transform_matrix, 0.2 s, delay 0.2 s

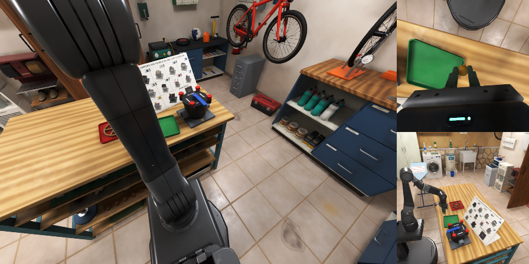R 427 45 81, 0 1 -100, -48 88 1, 22. Base. Camera -96 -28 586, 63 -24 -74, -36 -93 0
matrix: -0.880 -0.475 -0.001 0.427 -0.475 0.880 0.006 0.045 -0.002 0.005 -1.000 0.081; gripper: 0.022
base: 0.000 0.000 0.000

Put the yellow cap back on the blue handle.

matrix: -0.880 -0.475 -0.001 0.460 -0.475 0.880 -0.002 -0.038 0.002 -0.001 -1.000 0.124; gripper: 0.000
